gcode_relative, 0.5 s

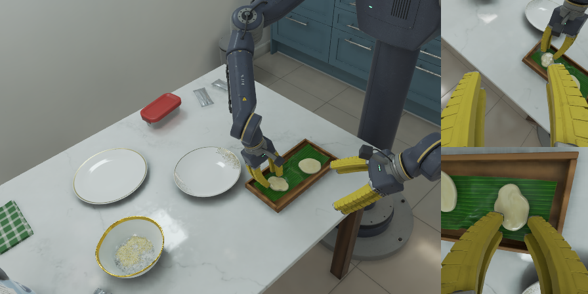R 622 28 33, -22 18 -96, 97 0 -22, 33. L 624 285 215, 47 -62 -63, -65 -72 23, 89. Camera 1169 663 986, -37 -62 -69, -80 59 -10

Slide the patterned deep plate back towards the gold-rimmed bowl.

T1 G91 G1 X2.0 Y0.8 Z45.5 A6.4 B-4.3 C-6.5 S32.0
T2 G91 G1 X0.0 Y0.0 Z0.0 A0.0 B0.0 C0.0 S88.4
